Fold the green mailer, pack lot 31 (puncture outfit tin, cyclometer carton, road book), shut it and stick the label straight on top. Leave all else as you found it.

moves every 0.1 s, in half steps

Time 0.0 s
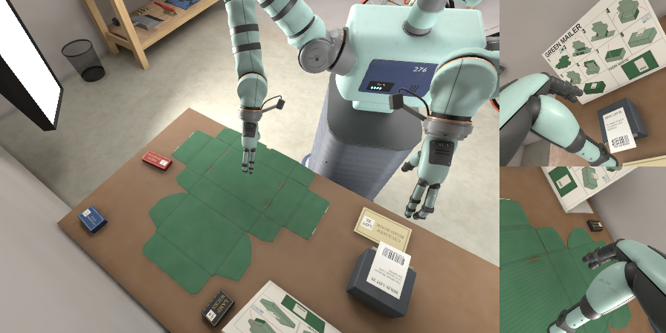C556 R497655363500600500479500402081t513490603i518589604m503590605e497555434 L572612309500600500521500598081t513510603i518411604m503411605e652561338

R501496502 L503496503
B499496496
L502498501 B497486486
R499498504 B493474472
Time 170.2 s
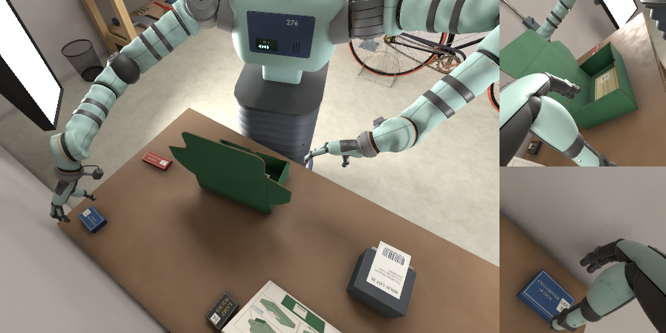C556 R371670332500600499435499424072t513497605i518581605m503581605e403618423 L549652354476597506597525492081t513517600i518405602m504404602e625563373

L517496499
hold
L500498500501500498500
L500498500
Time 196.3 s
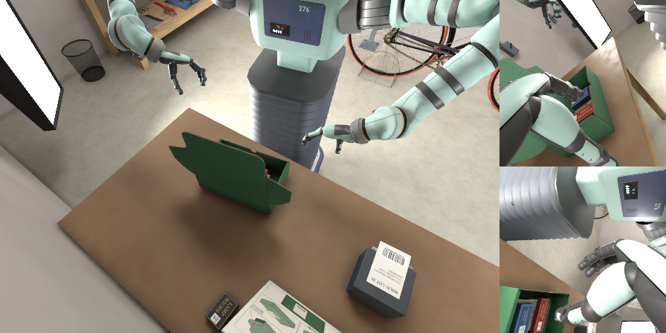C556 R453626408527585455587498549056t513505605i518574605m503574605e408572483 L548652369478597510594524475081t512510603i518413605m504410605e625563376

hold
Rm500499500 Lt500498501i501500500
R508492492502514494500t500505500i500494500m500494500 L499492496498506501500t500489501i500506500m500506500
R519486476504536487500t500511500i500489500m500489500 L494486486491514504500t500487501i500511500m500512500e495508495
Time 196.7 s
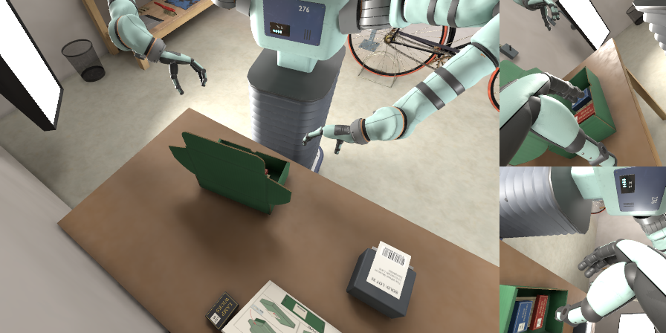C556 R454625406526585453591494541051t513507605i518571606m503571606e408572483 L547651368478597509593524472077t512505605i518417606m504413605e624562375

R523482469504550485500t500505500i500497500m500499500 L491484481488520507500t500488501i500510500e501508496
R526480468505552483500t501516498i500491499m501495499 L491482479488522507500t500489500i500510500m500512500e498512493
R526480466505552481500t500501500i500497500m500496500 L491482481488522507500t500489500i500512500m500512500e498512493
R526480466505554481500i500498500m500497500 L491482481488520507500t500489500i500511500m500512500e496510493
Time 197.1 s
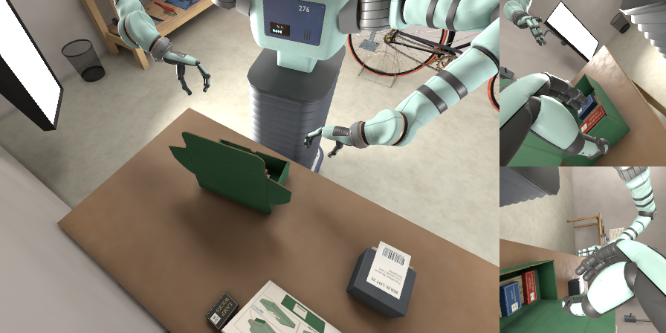C556 R460621398518584449598481502033t513517604i518563605m503564605e408571485 L545648363474596504585525455048t512491605i518431606m504429605e624565375

R526480466503554482500t500509498i500492499m500495499 L491482479486520506500t501500500i500502500m500505500e496512493
R526478466503554482500t500501500i500499500m500499500 L491482479486522506500t501491499i500504499m500503499e496512493
R524482465505552483500t500499500 L493484481488520507500t500499500i500503500m500503500e492512492
R524482467504550485500t500495501 L493484481490520507500t500497500m500505500
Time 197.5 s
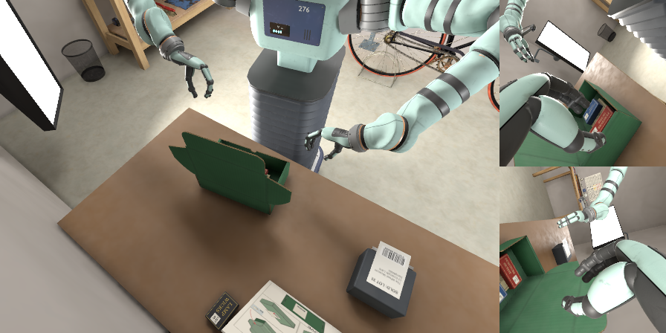C556 R464618390507585447588469463031t513518604i518561605m503562605e409567483 L543645358469595499576524439038t513485605i518436605m504434605e623567373

R527482470502546484500i500502500 L493484481490518507500t500495499i500504500m500503500
R528480475502540484500 L494486484490516506500t501482497i500511498m500506499
R521480477504538487500 L496486486491516504500t500499500i500501500m500501500
R518480474503542488500e576406442 L494486486488516505500i500497500
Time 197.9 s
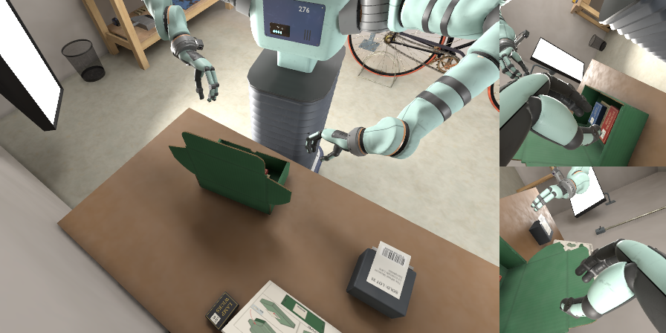C556 R469614383501586448568461437034t513516605i518563605m503563605e421545473 L541642354465594497566522428025t513477604i518442605m504439605e621567372

R519480468504548487500e572430441 L491484481488518507500i500494501
R520482464504554485500e571448441 L491482479488520507500
R522482465505554483500e563464445 L491482481488520507500
R524482465505554483500e558476448 L489482478486522506500
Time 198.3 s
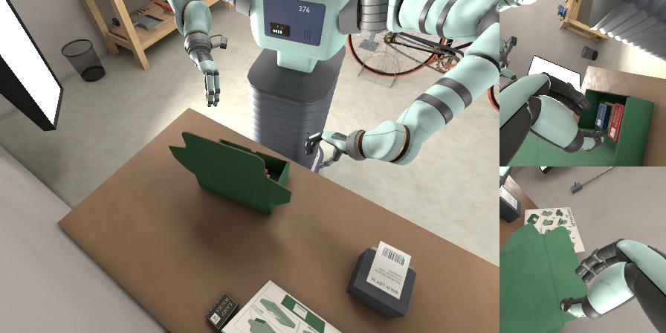C556 R473611375492588453532458415034t513516605i518563605m503563605e436532461 L539639349459591494552518417034t513484605i518437605m504438605e617567370

R527480464505554483500e554484449 L489482478486522506500
R527480464505552483500e549492449 L491482481488520507500
R524480465505552483500e545498450 L491480481488520507500
R523482463505552481500e541506449 L489482480486522504500
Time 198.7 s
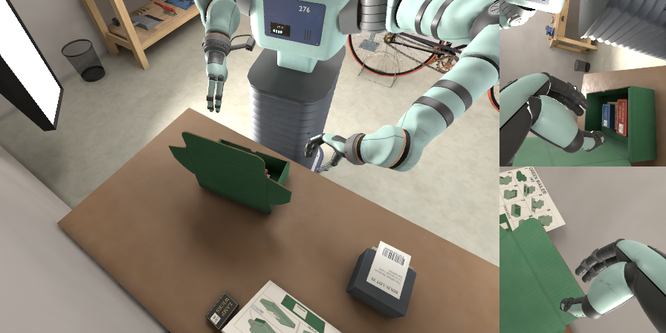C556 R479607367486591461490460409034t513516605i518563605m503563605e448529451 L537635343454588492537511408034t513484605i518437605m504438605e613568368

R520484458505552481500e548508447 L489482480486522504500
R505492443504544485500e548514447 L489482480488520507500
R484506423503528490500e530530444 L489484478488520507500
R478510431501514496500 L492488485490516506500
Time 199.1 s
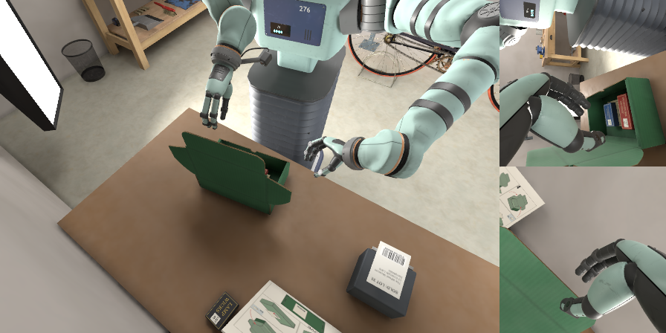C556 R478607352485594469461466414034t513516605i518563605m503563605e457533439 L534632338448585492521504402034t513484605i518437605m504438605e608568366

R484504468 L493490496
hold
L500494506498500499500
hold
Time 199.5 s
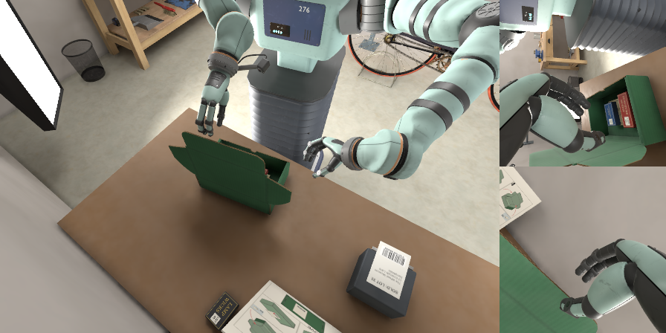C556 R477607350485594469461465415034t513516605i518563605m503563605e457535437 L534632338448585492519502402034t513484605i518437605m504438605e607568366

R499498502 L501498502
hold
R496500499 L499500502
hold
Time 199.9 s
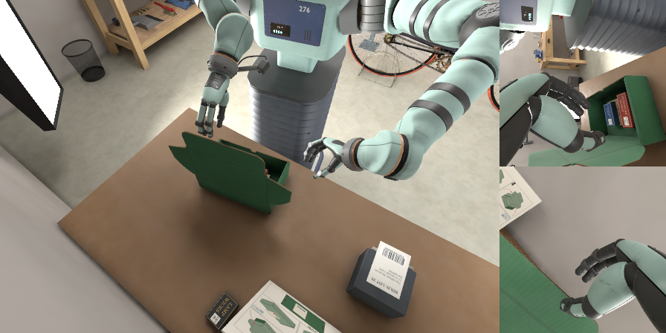C556 R477608349485594469461465415034t513516605i518563605m503563605e457535437 L534632338448585492520503402034t513484605i518437605m504438605e607568366

hold
R498496506 L499496504
hold
R498500501t500504500i500498500m500497500
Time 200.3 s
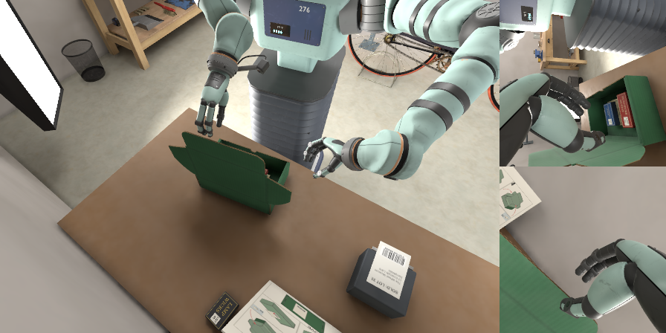C556 R477608350485594469461465415034t513516605i518563605m503563605e457535437 L534632338448585492520503402034t513484605i518437605m504438605e607568366

R495516496t500506500i500495500m500495500
R490534493t500506500m500495500
R488542492501502498500t500505500i500495500m500495500
R490538493t500505500i500495500m500495500
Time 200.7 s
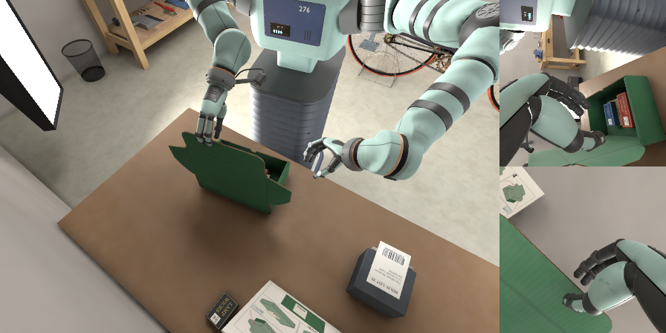C556 R475616347485594469460466415022t513523605i518557605m503557605e456539433 L534632338448585492520503402034t513484605i518437605m504438605e607568366

R492522498t500504500i500495500m500495500
Rt500504500i500495500m500495500
Rt500505500i500495500m500495500
Rt500505500i500495500m500495500
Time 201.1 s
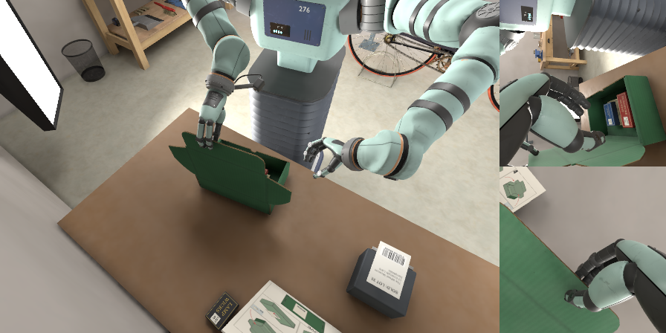C556 R474618347485594469460466415011t513528605i518551605m503551606e456541431 L534632338448585492520503402034t513484605i518437605m504438605e607568366

Rt500505500i500495500m500494500
Rt500505500i500495500m500494500
Rt500505500i500495500m500494500
Ri500494500m500495500
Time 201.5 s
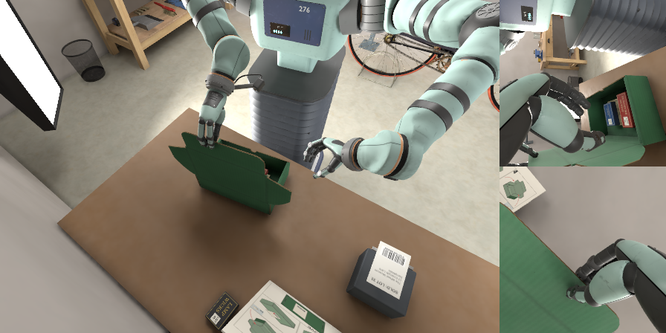C556 R474618347485594469460466415001t513532605i518546606m503545606e456541432 L534632338448585492520503402034t513484605i518437605m504438605e607568366

Rt500507497i500496498m500497498
Rt502519492i499489495m501494496
Rt504529484i498483490m501491493
R500498506498500501500t504531483i498482490m501489494
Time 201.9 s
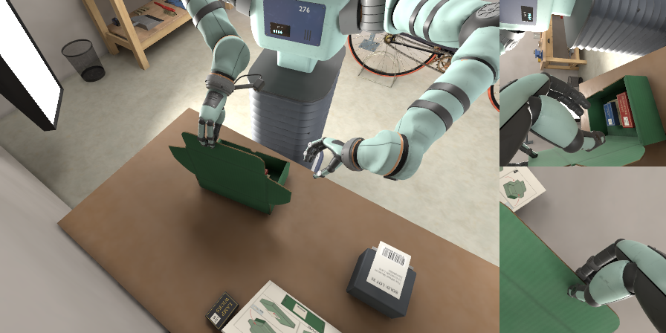C556 R474618347485594469460466415000t513534604i518544605m504545605e455541431 L534632338448585492520503402034t513484605i518437605m504438605e607568366

R506500522485500508500i498481490m501488494e499506496
R514504537473500513500e494514490
R519508543467500514500m501488493e493526481
R517512542467500516500i498480489e495538474
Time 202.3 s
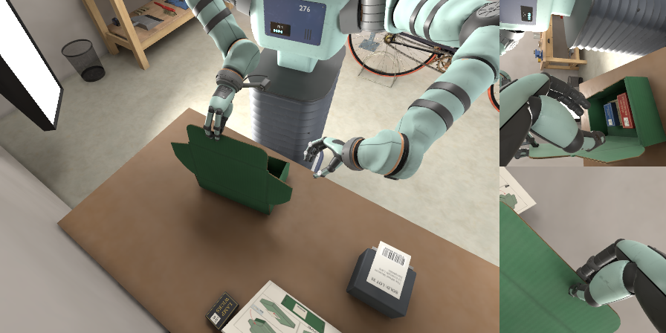C556 R477618354476584451464446424000t513535604i518545605m504545606e455543430 L534632338448585492520502402034t513484605i518437605m504438605e607568366

R514516537467500516500e495550467
R516520532467500514500e469582462
R517524528469498514500e427640463
R512526524468500516500e418680473
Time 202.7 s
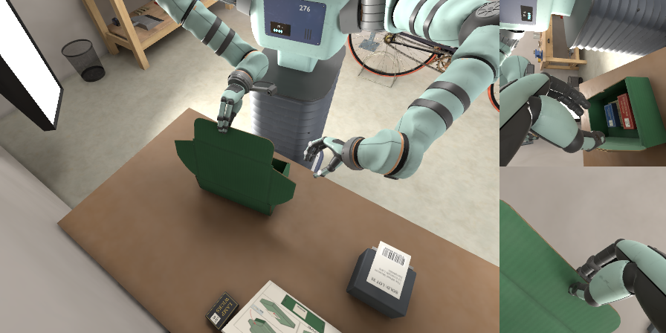C556 R481621360468566432472425440000t513536603i518545605m507545606e446561424 L534632338448585492520502402034t513484605i518437605m504438605e607568365

R504528522467502516500e437680489
R503530519467500516500e465658500
R502536515467500516500e486630506
R501540513467500516500e497610510
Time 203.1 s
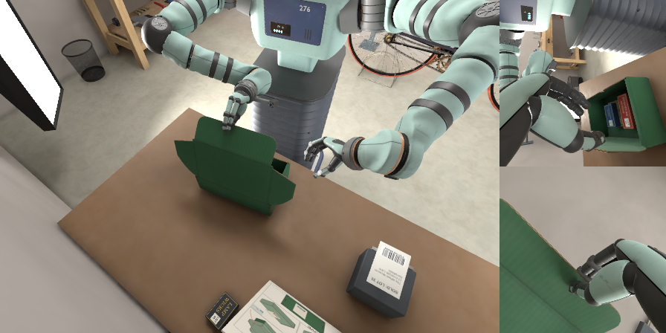C556 R483625364461543418482410462000t514537603i518546606m508546606e437595423 L534632338448585492520502402034t513484605i518437605m504438605e607568365

R499542510467500516500e506594510
R498544508468500516500e511582511
R497550503468500516500e515578514
R496554501469500514500i498480490m496488494e518578516
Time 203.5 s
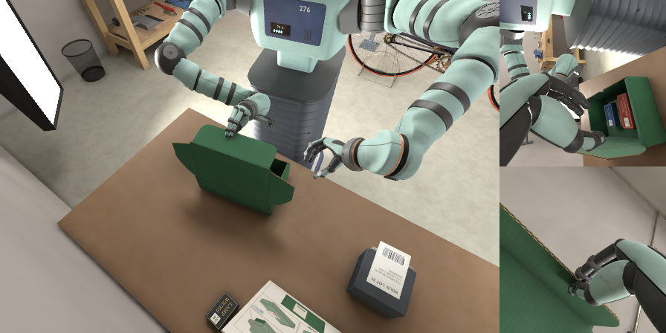C556 R483633365458516411493401486000t514536604i518545605m507546605e439614426 L534632338448585492520503402034t513484605i518437605m504438605e607568365

R493556494471500513500e522572517
R489548489476500512500e520560516
R491520495492500506500e504530514
R496492505510500494500i499481490m504485492e487502509
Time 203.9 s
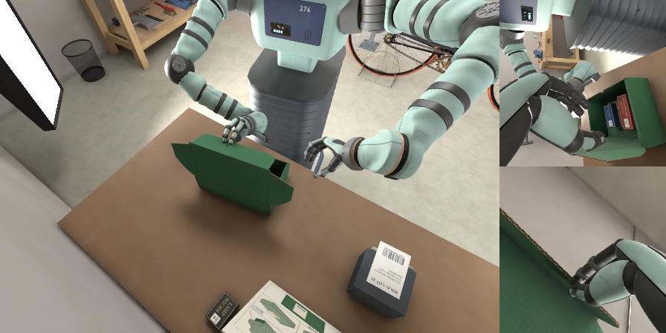C556 R483638364457501410500400499000t513535604i517545605m500547606e442625429 L534632338448585492520502402034t513484605i518437605m504438605e607568365

R498472508522500488500e478482506
R498458506529500485500t503530483e473472507
R499450502533500484500t502530482i499482491m498489495e473470507
R498452501533500486500e476474506
